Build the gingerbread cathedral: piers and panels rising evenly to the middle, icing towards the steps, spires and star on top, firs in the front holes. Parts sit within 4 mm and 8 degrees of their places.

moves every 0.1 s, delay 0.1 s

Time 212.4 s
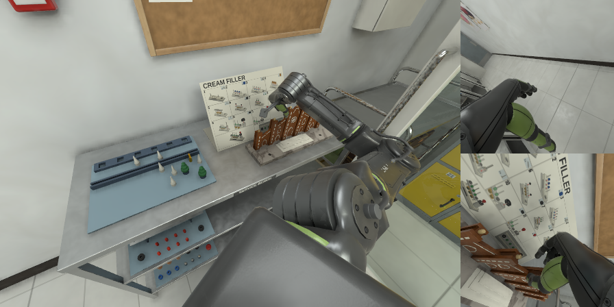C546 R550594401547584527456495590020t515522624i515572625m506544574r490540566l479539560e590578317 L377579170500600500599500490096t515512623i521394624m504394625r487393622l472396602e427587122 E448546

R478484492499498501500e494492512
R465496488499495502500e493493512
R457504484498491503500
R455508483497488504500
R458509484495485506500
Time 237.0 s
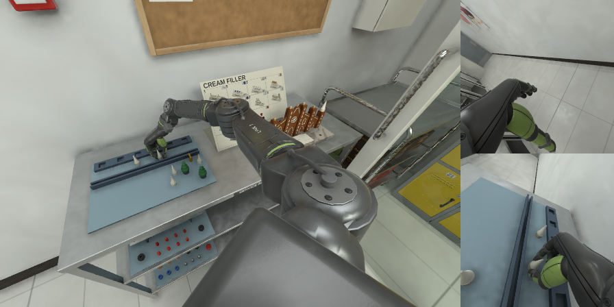C546 R422634375503599485402500481006t515531624i515560626m506544566r490541558l479540553e504568348 L377579170500600500599500490096t515512623i521394624m504394625r487393622l472396602e428587122 E448546

R531477489500504500500m500501498r499501499l500501499
R543480486500507500500e562478512
R548484484500511500500e565478506
R550486487499514500500m500500499r500501499l500501499e565481499
R550486493499515500500
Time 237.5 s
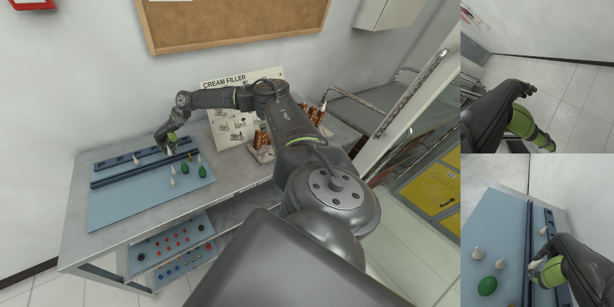C546 R442623369501599486400500496007t515531624i515560626m506545563r490542557l478541552e536556353 L377579170500600500599500490096t515512623i521394624m504394625r487393622l472396602e427587122 E448546

R551486499499515500500
R551486504499516500500
R550486508499516500500
R549486511499516500500
R549485513500516499500
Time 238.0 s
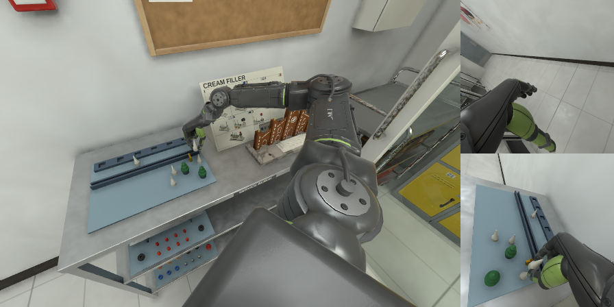C546 R469615371495599486403499526006t515531624i515560626m507545563r490543556l478542551e566555344 L377579170500600500599500490096t515512623i521394624m504394625r487393622l472396602e427587122 E448546

R548486515500516499500
R548486516500516500500
R548486516500515500500
R548486516500516499500e527509474
R548486515499516499500
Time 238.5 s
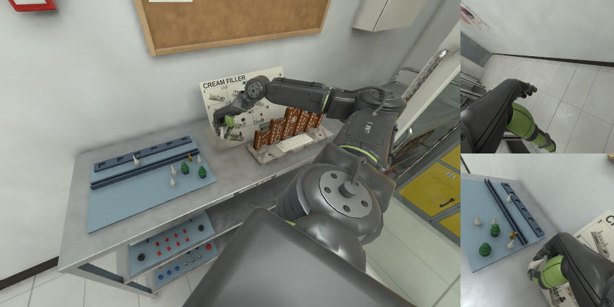C546 R496606379491599488416499554006t515531624i515560626m507545563r490543556l478542551e584558330 L377579170500600500599500490096t515512623i521394624m504394625r487393622l472396602e427587122 E448546

R547486515499515500500
R547486516500513500500
R544490515500509499500
R539495513500506499500
R527503509
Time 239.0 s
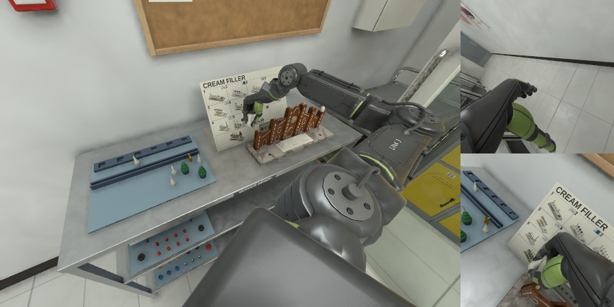C546 R521599388489599489431500572006t515531624i515560626m507545563r490543556l478542551e593561319 L377579170500600500599500490096t515512623i521394624m504394625r487393622l472396602e427587122 E448546

R515509506500501500500e503504495
R505508503e501504498
R501504501
hold
hold
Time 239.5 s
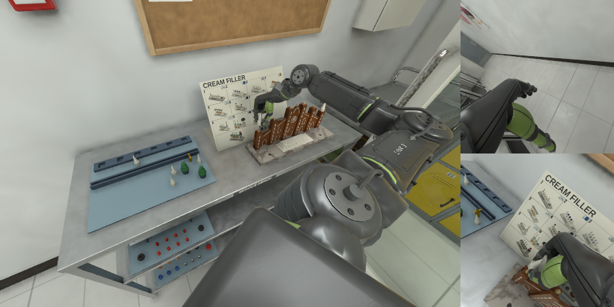C546 R527601390489599490432500574006t515531624i515560626m507545563r490543556l478542551e594562318 L377579170500600500599500490096t515512623i521394624m504394625r487393622l472396602e427587122 E448546

hold
hold
R498501500
hold
R498501500
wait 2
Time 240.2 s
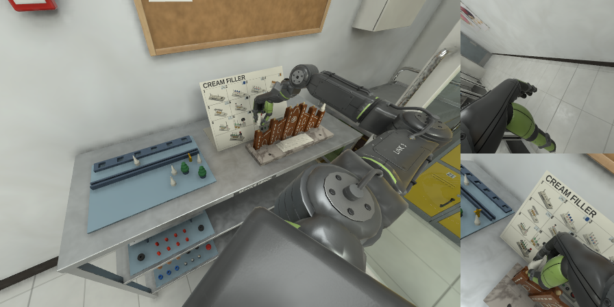C546 R527601390489599490432500574006t515531624i515560626m507545563r490543556l478542551e593562318 L377579170500600500599500490096t515512623i521394624m504394625r487393622l472396602e427587122 E448546

hold
R501506499
R502511497501500500500
R502512498
R501511499501500500500
hold
